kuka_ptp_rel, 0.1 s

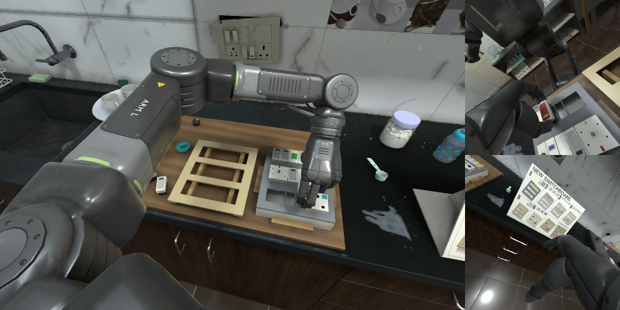R joints -33 69 70 120 91 -90 -1, 308 -465 225, 0 0 -100, 97 24 0, 96, tips 15 -12 123, 21 106 124, 4 106 125, -13 107 122, -28 104 102. L joints 95 30 -100 82 130 -92 -106, 412 114 100, 0 0 -100, 91 41 0, 42, tips 15 -18 124, 23 -75 125, 6 -75 125, -10 -43 56, -22 -41 51. Torso joints 306. Base. Head 38 44. Camera 71 48 538, 54 44 -72, 61 -79 -2

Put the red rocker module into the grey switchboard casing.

L: PTP_REL {A1 -0.25, A2 -0.08, A3 -0.04, A4 -0.20, A5 -0.18, A6 0.09, A7 -0.19}
L: GRIP(27.3)
